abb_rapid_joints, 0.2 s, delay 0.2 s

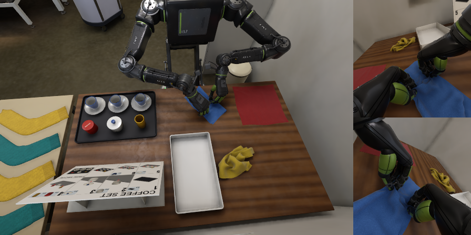R joints 68 27 -77 97 64 -57 17, 489 16 15, -5 6 -100, 61 79 1, 0, tips 16 43 123, 21 57 125, 4 57 124, -13 53 122, -28 55 109. L joints 73 43 -92 128 30 -78 115, 440 79 26, 10 -36 -93, -96 -28 0, 0, tips 16 -42 123, 21 -57 125, 4 -55 124, -13 -51 122, -28 -53 109. Torso joints 319. Base. Camera 919 -169 802, -44 5 -90, 9 100 1
T_ROB_R: MoveAbsJ [68.0,27.3,-77.2,96.7,64.3,-56.8,17.4], vmax, fine, tool0;
T_ROB_R: g_MoveTo 0.0;
T_ROB_R: Set_thumb [15.9,42.5,122.6];
T_ROB_R: Set_index [20.8,56.7,125.0];
T_ROB_R: Set_middle [4.3,57.2,123.9];
T_ROB_R: Set_ring [-12.5,53.1,122.0];
T_ROB_R: Set_little [-28.0,54.9,109.2];
T_ROB_L: MoveAbsJ [72.7,43.3,-91.9,128.3,30.1,-78.2,114.7], vmax, fine, tool0;
T_ROB_L: g_MoveTo 0.0;
T_ROB_L: Set_thumb [15.8,-42.3,122.7];
T_ROB_L: Set_index [20.6,-56.5,125.1];
T_ROB_L: Set_middle [3.7,-55.1,124.5];
T_ROB_L: Set_ring [-12.5,-51.2,121.6];
T_ROB_L: Set_little [-27.8,-53.0,109.3];
Set_torso [319.1];
Set_base [0.0,0.0,0.0];

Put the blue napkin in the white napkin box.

T_ROB_R: MoveAbsJ [68.6,28.0,-77.0,97.8,64.5,-56.7,17.9], vmax, fine, tool0;
T_ROB_R: Set_thumb [17.1,56.3,116.7];
T_ROB_R: Set_index [20.4,48.0,121.9];
T_ROB_R: Set_middle [4.7,54.6,123.0];
T_ROB_R: Set_ring [-12.6,53.0,122.0];
T_ROB_R: Set_little [-27.9,54.8,109.2];
T_ROB_L: MoveAbsJ [72.7,43.3,-91.8,128.4,30.2,-78.3,114.7], vmax, fine, tool0;
T_ROB_L: Set_thumb [17.0,-56.3,116.7];
T_ROB_L: Set_index [20.4,-46.1,121.0];
T_ROB_L: Set_middle [4.1,-50.8,122.4];
T_ROB_L: Set_ring [-12.5,-51.3,121.6];
T_ROB_L: Set_little [-27.7,-53.0,109.4];
Set_torso [320.0];
Set_base [-0.2,0.2,0.0];
